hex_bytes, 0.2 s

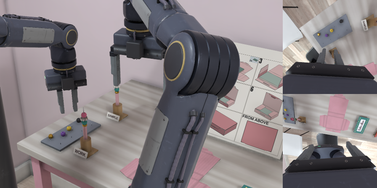R -5 412 885, 0 100 0, 93 0 -36, 110. L -221 594 1114, 0 100 -1, 95 0 32, 27. Base. Camera 717, -1 44 90, 100 1 0

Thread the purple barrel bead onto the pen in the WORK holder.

80080080080080080000091C76D9D0802803891C15800800800
